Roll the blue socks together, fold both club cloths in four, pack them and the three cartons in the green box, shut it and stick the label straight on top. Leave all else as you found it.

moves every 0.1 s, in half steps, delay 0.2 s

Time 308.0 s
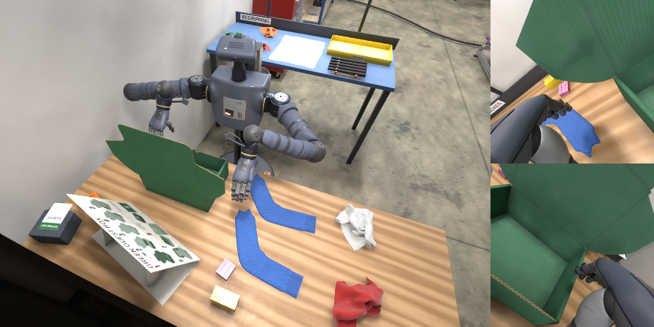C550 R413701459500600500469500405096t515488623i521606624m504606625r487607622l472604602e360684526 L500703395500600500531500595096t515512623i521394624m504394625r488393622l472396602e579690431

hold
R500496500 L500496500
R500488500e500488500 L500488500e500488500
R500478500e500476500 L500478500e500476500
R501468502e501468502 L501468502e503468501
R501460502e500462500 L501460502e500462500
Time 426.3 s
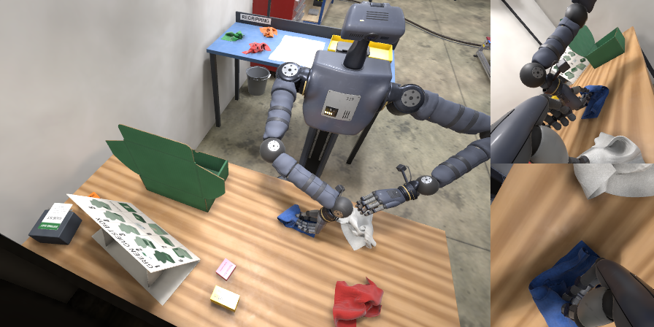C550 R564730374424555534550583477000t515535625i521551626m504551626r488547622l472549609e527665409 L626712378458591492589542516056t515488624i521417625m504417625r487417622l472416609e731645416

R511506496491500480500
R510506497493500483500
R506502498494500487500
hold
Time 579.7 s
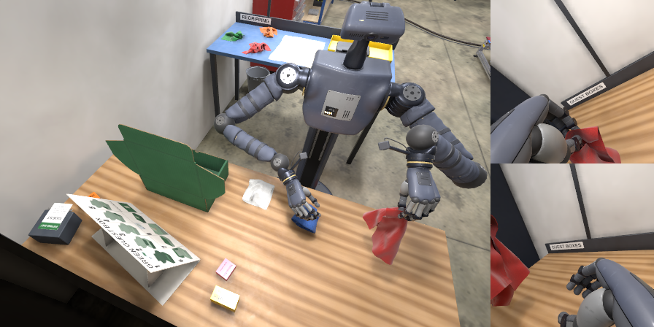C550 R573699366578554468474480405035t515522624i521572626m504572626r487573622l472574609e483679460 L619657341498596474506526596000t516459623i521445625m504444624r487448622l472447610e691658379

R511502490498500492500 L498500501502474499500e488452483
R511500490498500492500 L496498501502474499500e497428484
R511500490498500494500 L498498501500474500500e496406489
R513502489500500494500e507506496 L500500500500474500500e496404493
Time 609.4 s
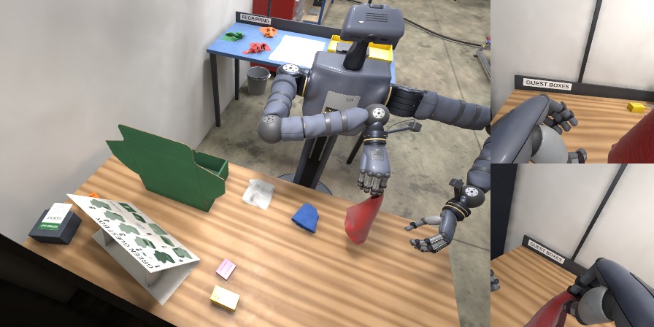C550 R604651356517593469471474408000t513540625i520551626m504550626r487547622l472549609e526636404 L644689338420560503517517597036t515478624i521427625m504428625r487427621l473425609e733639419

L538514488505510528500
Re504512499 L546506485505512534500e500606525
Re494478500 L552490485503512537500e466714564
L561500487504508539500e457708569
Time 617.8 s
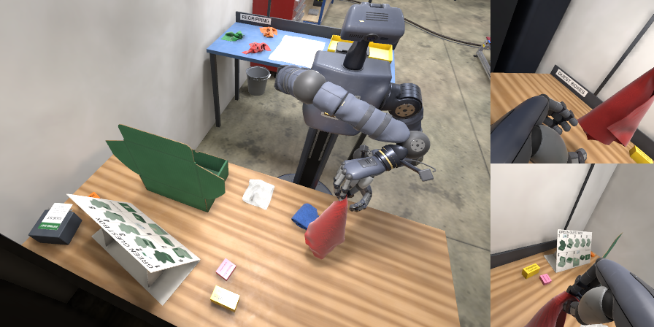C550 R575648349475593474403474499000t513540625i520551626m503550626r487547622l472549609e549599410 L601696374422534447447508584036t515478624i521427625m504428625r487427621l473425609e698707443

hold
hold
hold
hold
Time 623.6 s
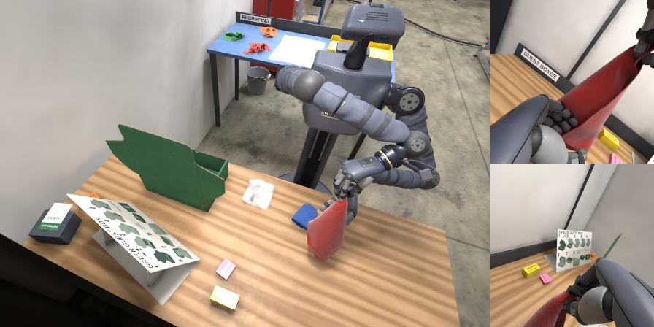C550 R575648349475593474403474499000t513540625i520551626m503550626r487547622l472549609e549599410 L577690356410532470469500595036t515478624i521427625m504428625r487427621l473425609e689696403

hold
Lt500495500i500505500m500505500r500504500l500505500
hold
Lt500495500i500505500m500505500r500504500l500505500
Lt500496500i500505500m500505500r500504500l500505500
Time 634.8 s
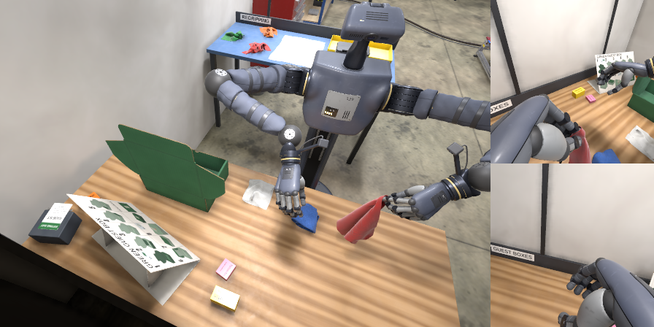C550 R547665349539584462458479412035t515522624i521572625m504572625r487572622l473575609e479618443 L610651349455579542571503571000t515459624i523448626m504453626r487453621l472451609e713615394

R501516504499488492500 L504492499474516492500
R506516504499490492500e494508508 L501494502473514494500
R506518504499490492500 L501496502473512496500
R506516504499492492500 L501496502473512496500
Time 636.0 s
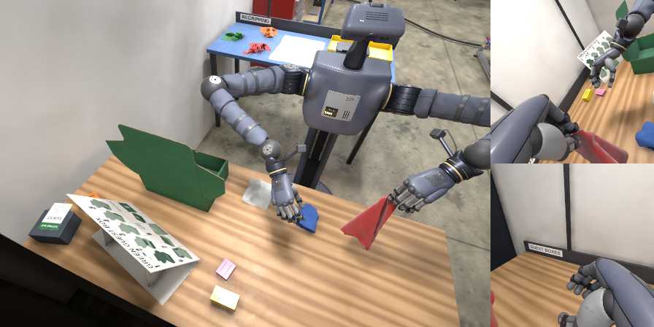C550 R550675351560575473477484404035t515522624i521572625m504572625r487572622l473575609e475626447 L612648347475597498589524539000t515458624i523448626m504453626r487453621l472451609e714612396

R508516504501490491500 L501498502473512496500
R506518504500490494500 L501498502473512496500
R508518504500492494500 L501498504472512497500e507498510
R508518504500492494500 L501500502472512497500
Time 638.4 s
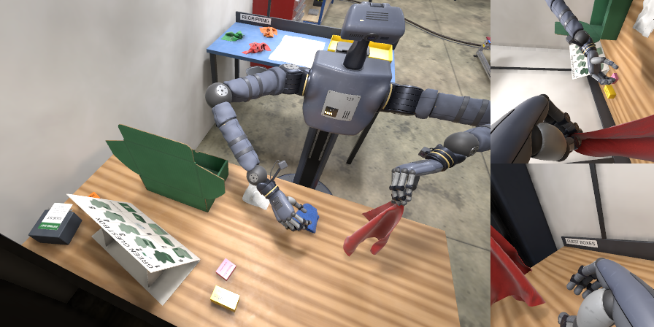C550 R558691355582557495504486401035t515522624i521572625m504572625r487572622l473575609e480628438 L613647346472566430596517478000t514458624i522449626m504452626r487453621l472451609e722620403

hold
hold
hold
hold
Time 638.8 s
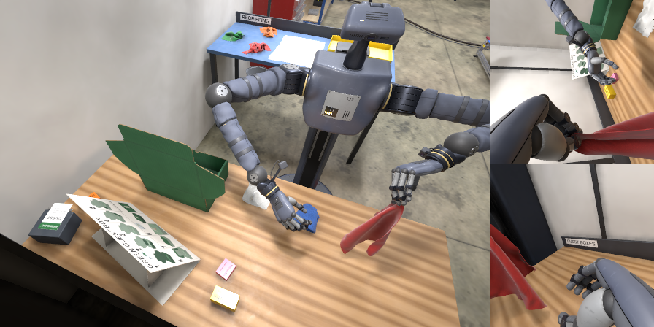C550 R558691355582557495504486401035t515522624i521572625m504572625r487572622l473575609e480628438 L613647346472566430596517478000t514458624i522449626m504452626r487453621l472451609e722620403

hold
hold
hold
hold
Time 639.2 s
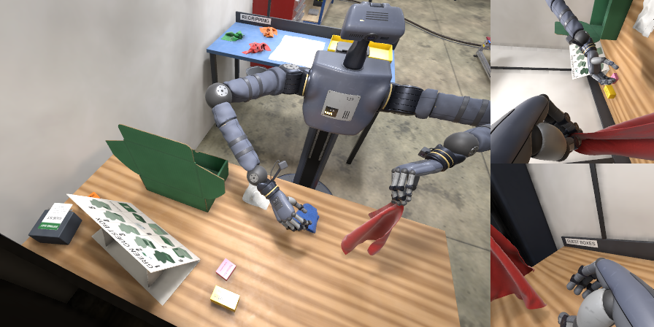C550 R558691355582557495504486401035t515522624i521572625m504572625r487572622l473575609e480628438 L613647346472566430596517478000t514458624i522449626m504452626r487453621l472451609e722620403

hold
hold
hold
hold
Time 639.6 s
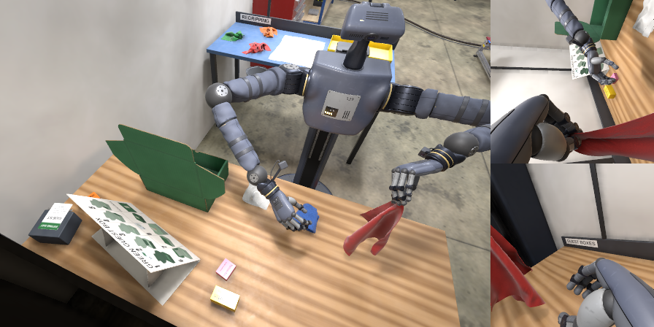C550 R558691355582557495504486401035t515522624i521572625m504572625r487572622l473575609e480628438 L613647346472566430596517478000t514458624i522449626m504452626r487453621l472451609e722620403

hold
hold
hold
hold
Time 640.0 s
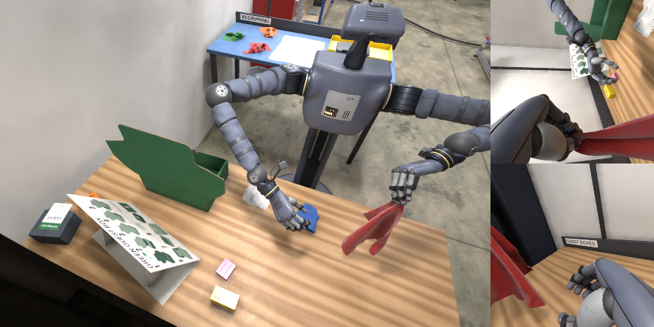C550 R558691355582557495504486401035t515522624i521572625m504572625r487572622l473575609e480628438 L613647346472566430596517478000t514458624i522449626m504452626r487453621l472451609e722620403

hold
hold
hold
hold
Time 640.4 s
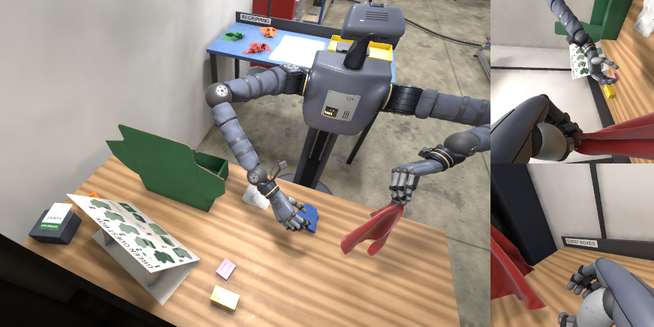C550 R558691355582557495504486401035t515522624i521572625m504572625r487572622l473575609e480628438 L613647346472566430596517478000t514458624i522449626m504452626r487453621l472451609e722620403

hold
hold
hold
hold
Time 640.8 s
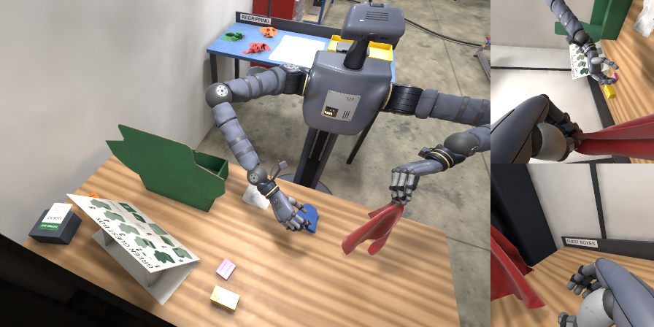C550 R558691355582557495504486401035t515522624i521572625m504572625r487572622l473575609e480628438 L613647346472566430596517478000t514458624i522449626m504452626r487453621l472451609e722620403

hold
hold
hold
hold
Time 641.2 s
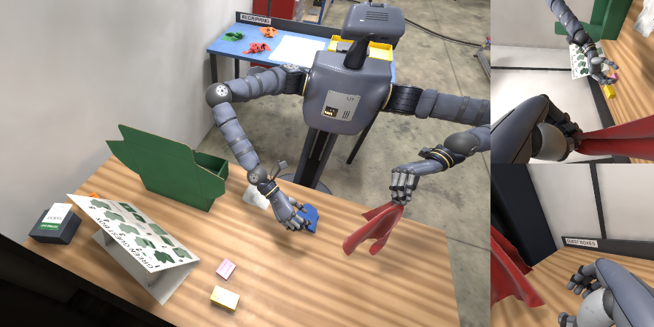C550 R558691355582557495504486401035t515522624i521572625m504572625r487572622l473575609e480628438 L613647346472566430596517478000t514458624i522449626m504452626r487453621l472451609e722620403

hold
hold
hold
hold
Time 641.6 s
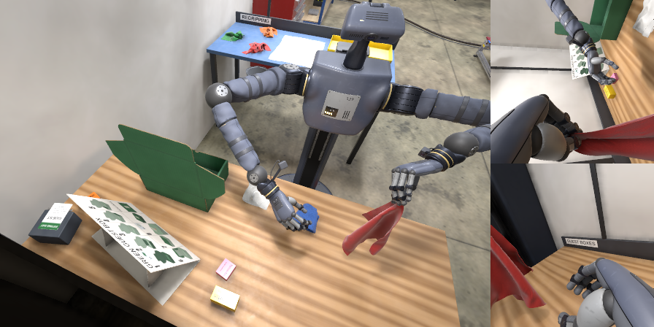C550 R558691355582557495504486401035t515522624i521572625m504572625r487572622l473575609e480628438 L613647346472566430596517478000t514458624i522449626m504452626r487453621l472451609e722620403

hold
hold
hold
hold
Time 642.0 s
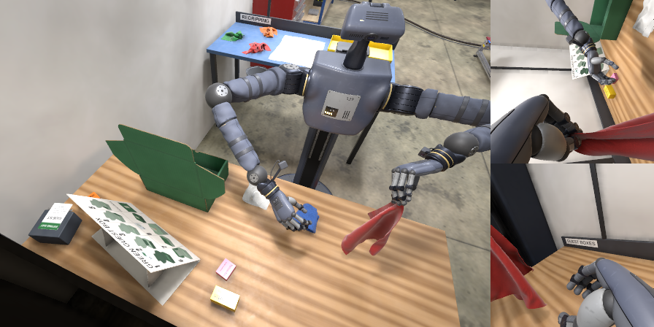C550 R558691355582557495504486401035t515522624i521572625m504572625r487572622l473575609e480628438 L613647346472566430596517478000t514458624i522449626m504452626r487453621l472451609e722620403

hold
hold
R506498500499502498500 L503500497500496500500
R515498500501504496500 L504500494500490500500
R525502500501508496500 L508500493500484500500e499490503
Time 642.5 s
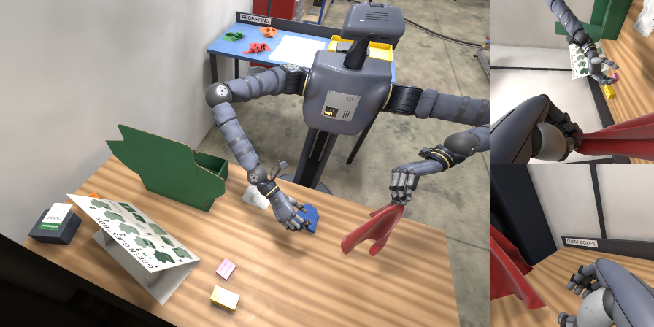C550 R559691355582557494503486401035t515522624i521572625m504572625r487572622l473575609e480629438 L613647345473566430596517479000t514458624i522449626m504452626r487453621l472451609e722620403

R531500498500510494500 L510500491500480500500
R534500500502512493500 L511498490500480500500
R534500500502512493500 L511498488500480500500
R532502500502512493500 L511498488500478500500
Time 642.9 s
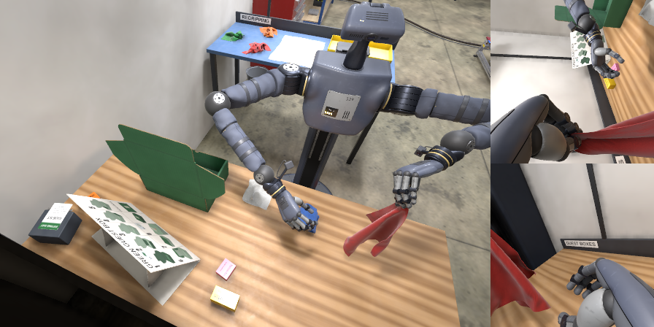C550 R565691355584553489495487401035t515522624i521572625m504572625r487572622l473575609e478643441 L616647343483566427598517492000t514458624i522449626m504453626r487453621l472451609e722619403

R531500498499512492500 L511500488500478500500
R533498498499512492500 L511500488498480501500
R533498498499512492500 L511498490500480500500
R533500498502512493500 L513498489500480500500
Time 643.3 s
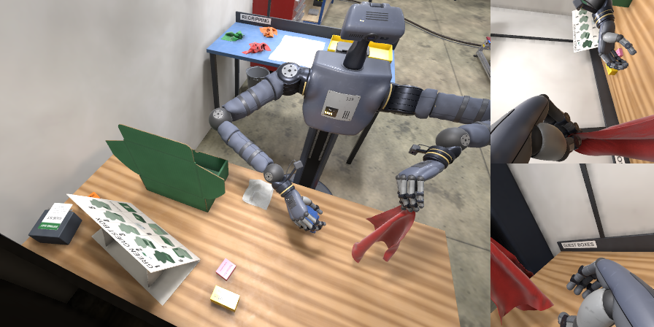C550 R572691354585549482486489402035t515522624i521572625m504572625r487572622l473575609e481664445 L619647340494566425598518508000t515458624i522449626m504453626r487453621l472451609e721619402

R534500500502512493500 L511500488500480500500
R535500499499512492500 L511500488500478500500
R534500500499512492500 L511500488500478500500
R534500500502512493500 L511500488499480498500
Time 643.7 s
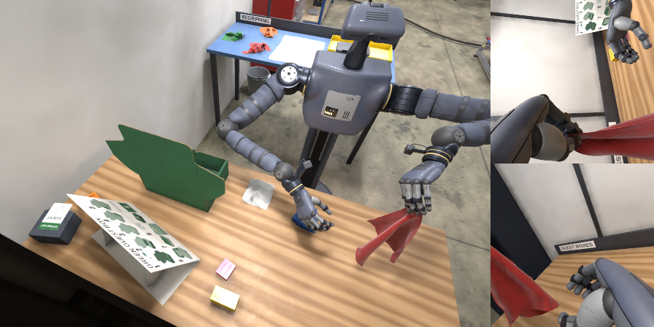C550 R580691353586544475477491403035t515522624i521572625m504572625r487572622l473575609e488679447 L622647338506566425595518524000t515458624i522449626m504453626r487453621l472451609e719617400

R535500499502512493500 L511500488499480498500
R535500499500512494500 L511500488500478500500
R533500498500512494500e542540499 L511500488500478500500e484484488
R533500498501512491500 L510498486500480500500e484484488
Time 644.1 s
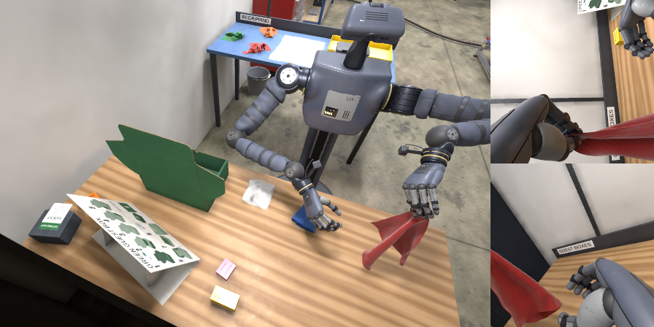C550 R587691353586540467467493406035t515522624i521572625m504572625r487572622l473575609e498690447 L625647335518566427590518539000t515458624i522448626m504452626r487453621l472451609e716616397

R534500500501512491500 L510498486500480500500e484486488
R534500500502512493500 L511500488500480500500
R535500499500510494500 L511500488499480498500
R535500499500510494500 L513500487500478500500
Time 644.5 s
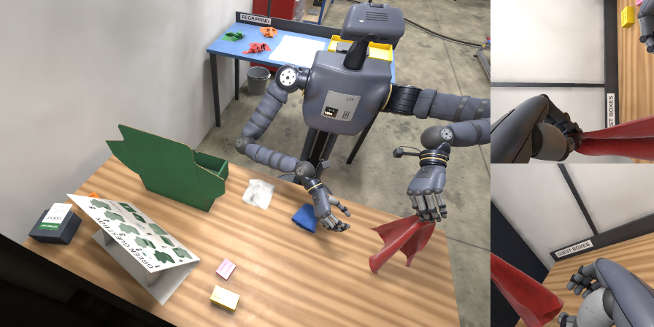C550 R593691352585536461460496409035t515522624i521572625m504572625r487572622l473575609e505696447 L627647332528566430584518551000t515458624i523448626m504452626r487453621l472451609e713613395

R534500500502512493500 L511498488498480501500
R527500500502510493500 L508498491500484500500
R519500500501506496500 L506500494500488500500
hold
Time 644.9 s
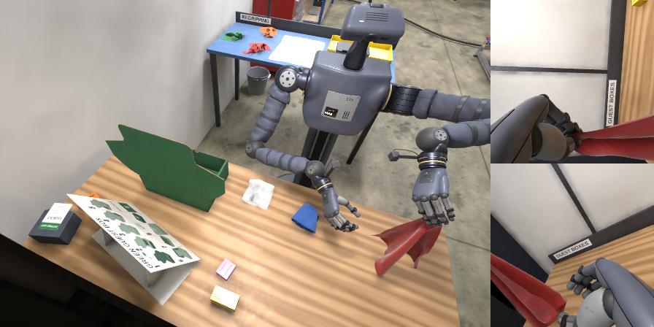C550 R601690352583532454452500413035t515522624i521572625m504572625r487572622l473575609e519705448 L630647330539566436575518564000t515458624i523448626m504452626r487453621l472451609e709611392

R502500499500502500500 L499500498499498498500
R500500500
hold
hold
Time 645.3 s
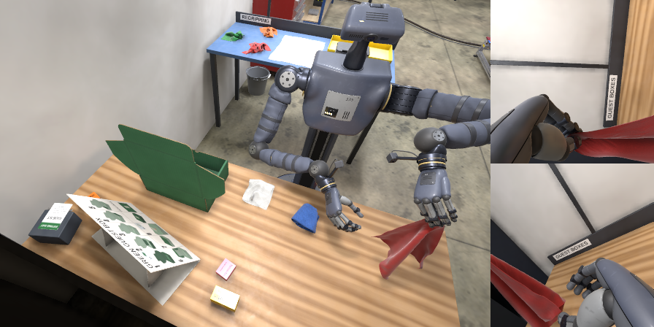C550 R603690352582531453450500413035t515522624i521572625m504572625r487572622l473575609e521706448 L631647329541566437573518566000t515458624i523448626m504452626r487453621l472451609e708610391

L501500502
hold
hold
hold
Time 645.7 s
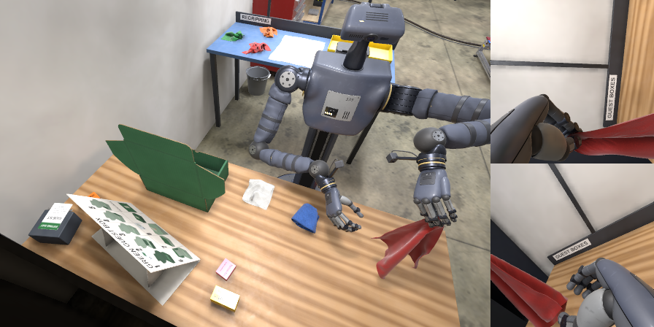C550 R603690352582531453450500413035t515522624i521572625m504572625r487572622l473575609e521706448 L631647329541566437573518566000t515458624i523448626m504452626r487453621l472451609e708610391

hold
hold
hold
hold
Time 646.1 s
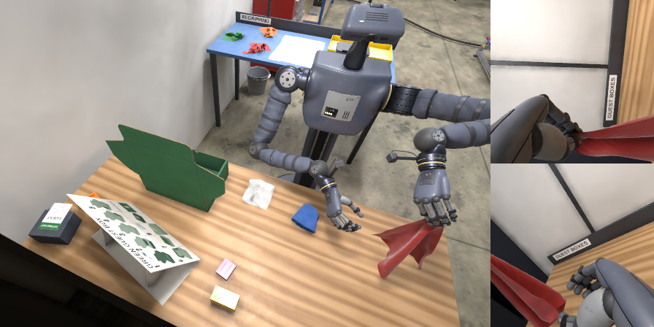C550 R603690352582531453450500413035t515522624i521572625m504572625r487572622l473575609e521706448 L631647329541566437573518566000t515458624i523448626m504452626r487453621l472451609e708610391

hold
hold
hold
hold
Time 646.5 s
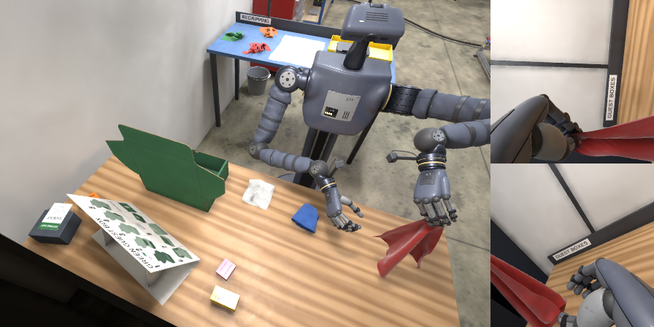C550 R603690352582531453450500413035t515522624i521572625m504572625r487572622l473575609e521706448 L631647329541566437573518566000t515458624i523448626m504452626r487453621l472451609e708610391

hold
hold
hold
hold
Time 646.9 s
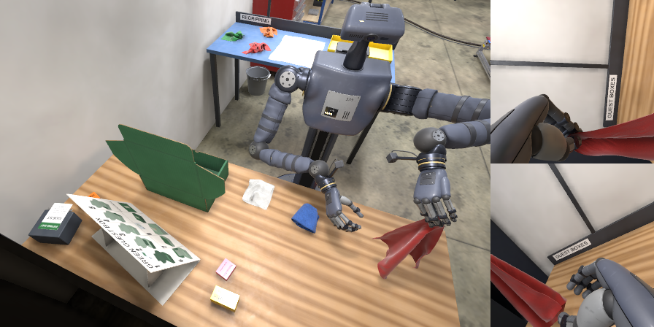C550 R603690352582531453450500413035t515522624i521572625m504572625r487572622l473575609e521706448 L631647329541566437573518566000t515458624i523448626m504452626r487453621l472451609e708610391

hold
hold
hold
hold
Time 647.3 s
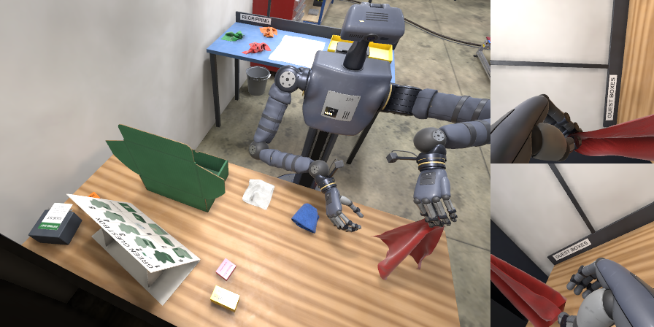C550 R603690352582531453450500413035t515522624i521572625m504572625r487572622l473575609e521706448 L631647329541566437573518566000t515458624i523448626m504452626r487453621l472451609e708610391

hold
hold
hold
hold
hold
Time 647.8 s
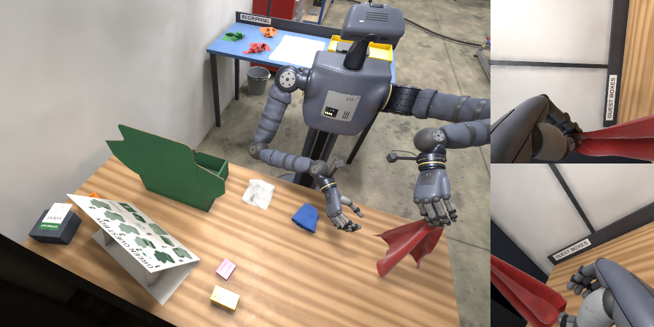C550 R603690352582531453450500413035t515522624i521572625m504572625r487572622l473575609e521706448 L631647329541566437573518566000t515458624i523448626m504452626r487453621l472451609e708610391

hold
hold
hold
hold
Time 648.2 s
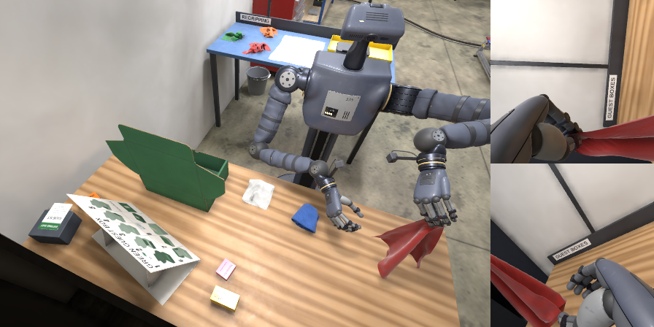C550 R603690352582531453450500413035t515522624i521572625m504572625r487572622l473575609e521706448 L631647329541566437573518566000t515458624i523448626m504452626r487453621l472451609e708610391

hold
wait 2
R504504494500496500500
R510508486500492500500
R515512476500488500500
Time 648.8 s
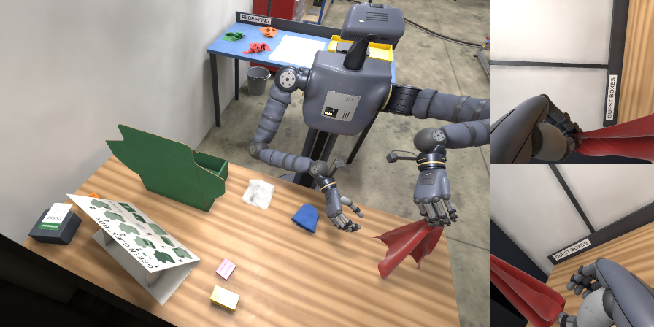C550 R603690352583531453450500413035t515522624i521572625m504572625r487572622l473575609e521705447 L631647329541566437573518566000t515458624i523448626m504452626r487453621l472451609e708610391

R520516470500484500500e486472464
R522516470500482500500
R522516470500484500500
R528514476500490500500
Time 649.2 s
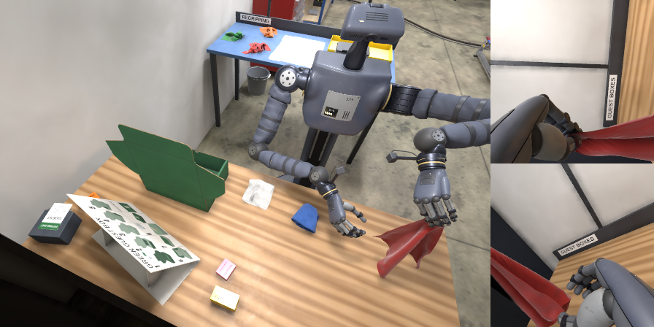C550 R607694346587531462460500408035t515522624i521572625m504572625r487572622l473575609e519700440 L631647329541565437573518566000t515458624i523448626m504452626r487453621l472451609e708610391

R532512483
R536512486500498500500
R534512489
R529508491
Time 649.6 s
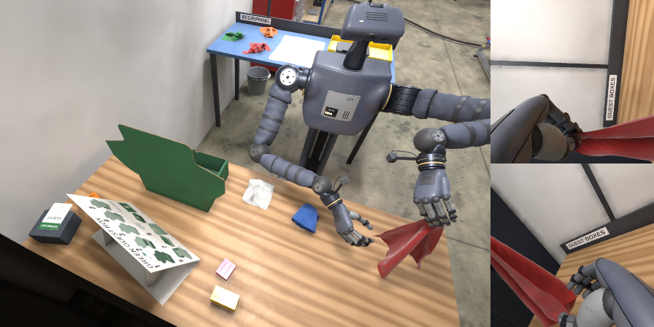C550 R613697342589531468466500406035t515522624i521572625m504572625r487572622l473575609e524699435 L631647329541566437573518566000t515458624i523448626m504452626r487453621l472451609e708610391

R519506494
R510504497
hold
hold
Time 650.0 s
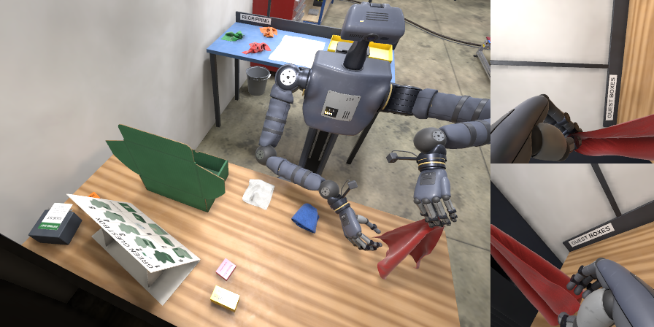C550 R619699340589531468466500406035t515522624i521572625m504572625r487572622l473575609e529699434 L631647329541566437573518566000t515458624i523448626m504452626r487453621l472451609e708610391

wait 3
R498500501
hold
hold
R500500500
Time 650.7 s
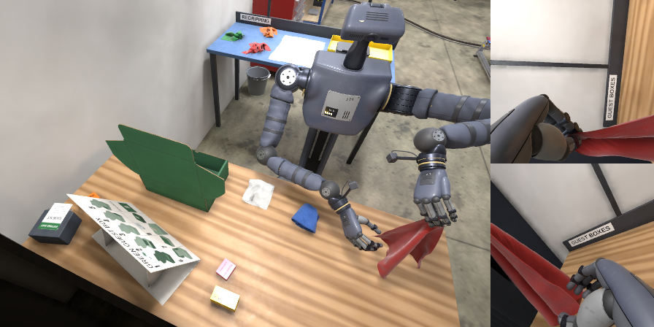C550 R619699340589531468466500406035t515522624i521572625m504572625r487572622l473575609e529700434 L631647329541566437573518566000t515458624i523448626m504452626r487453621l472451609e708610391

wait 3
Rt500504500i500495500m500495500r500496500l500496500
Rr500495500l500495500
Rt500504500i500495500m500495500r500495500l500495500
Rt500504500i500494500m500495500r500495500l500495500
Ri500495500m500495500r500495500l500495500
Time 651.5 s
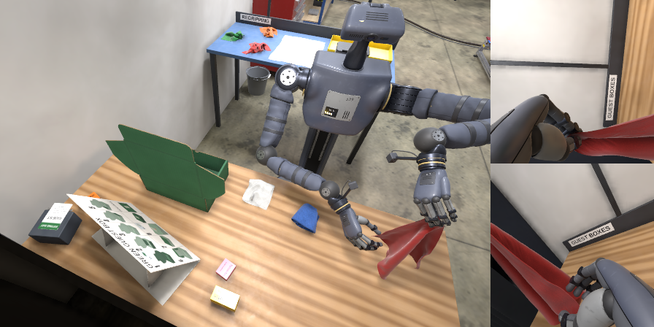C550 R619699340589531468466500406027t515525624i521567626m504568625r487568622l473570609e529700434 L631647329541566437573518566000t515458624i523448626m504452626r487453621l472451609e708610391

Rt500503500i500494500m500495500r500495500l500495500
Rt500504500i500494500m500494500r500495500l500495500
Ri500494500m500495500r500495500l500495500
Rt500504500i500494500m500494500r500495500l500495500
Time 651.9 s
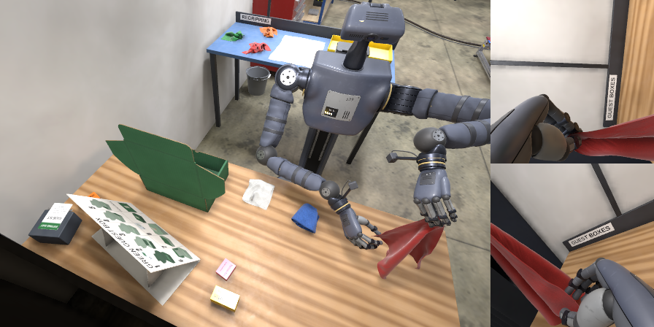C550 R619699340589531468466500406017t515529624i521560626m504562626r487562622l473564609e529700434 L631647329541566437573518566000t515458624i523448626m504452626r487453621l472451609e708610391

Rt500504501i500494500m500494500r500495500l500495500
Rt500504501i500494500m500494500r500495500l500495500
Rt500505500m500494500r500495500l500495500
Rt500507499i500497499r501495500l500495500
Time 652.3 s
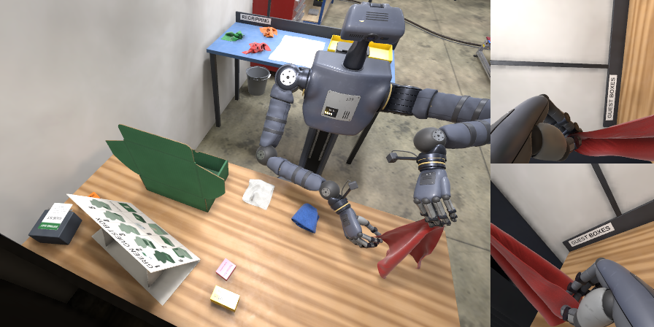C550 R619699340589531468466500406006t515533625i521554626m504554626r487556622l472558609e529700434 L631647329541566437573518566000t515458624i523448626m504452626r487453621l472451609e708610391

Rt500507499i500495498m500494499r501494500l500495500
Rt500506500r500494500l500495500
Rt500506500i500495499l500495500
Rt500505498i500497499
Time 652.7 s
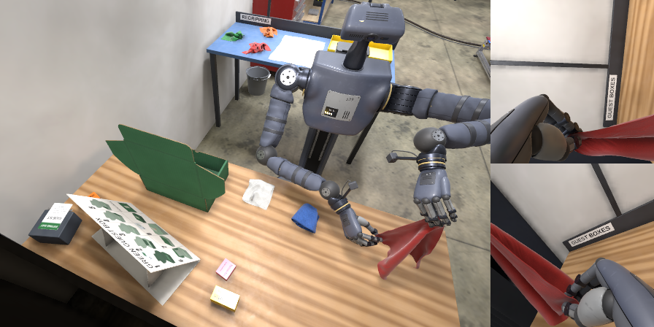C550 R619699340589531468466500406000t515537625i521551626m504549626r488549622l472552609e529700434 L631647329541566437573518566000t515458624i523448626m504452626r487453621l472451609e708610391

Rt501511496i499493498m501496498
Rt501516494i499491497m501494498
Rt501517495i499491497
hold
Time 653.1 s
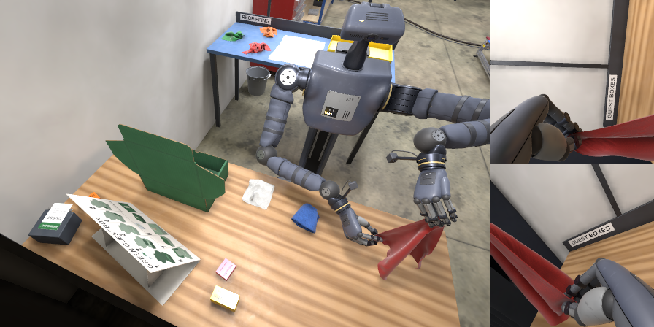C550 R619699340589531468466500406000t515538625i521551626m504548626r487547622l472549609e529700434 L631647329541566437573518566000t515458624i523448626m504452626r487453621l472451609e708610391

Rt501517494
Ri498491496
Rt501517494
hold
Ri499490496
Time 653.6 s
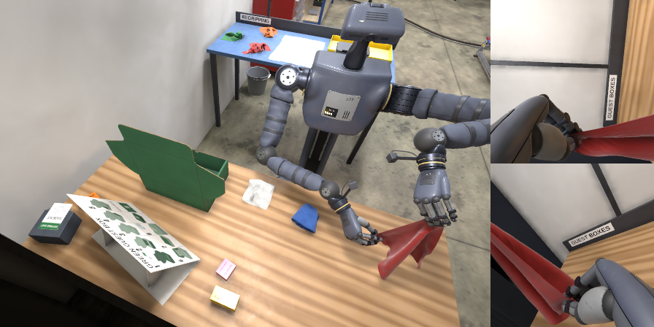C550 R619699340589531468466500406000t515539625i521551626m504548626r487547622l472549609e529700434 L631647329541566437573518566000t515458624i523448626m504452626r487453621l472451609e708610391

hold
R499498503501500502500 L503500501503500501500
R497494505499500504500 L507502502504498507500
R495488510500500506500 L514502504507496510500
R492484515501500510500 L521504508513494513500
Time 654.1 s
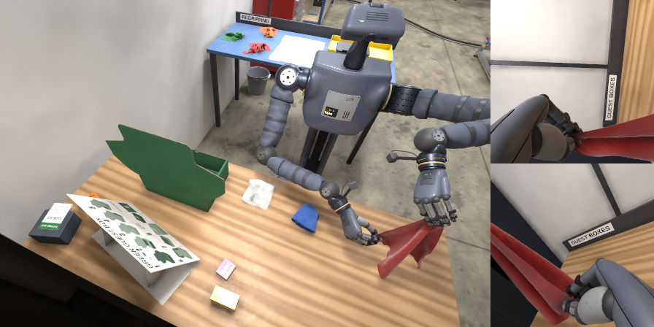C550 R619699340589532468466500406000t515540625i522551626m504548626r487547622l472549609e529699434 L631647329541566437573517566000t515458624i523448626m504452626r487453621l472451609e708610391

R491480518499498511500e474482492 L524506509514494517500
R491480518499498511500 L525506511514494518500
R489482518502500512500 L526506510516494518500
R489480518500498513500 L526506508516494518500
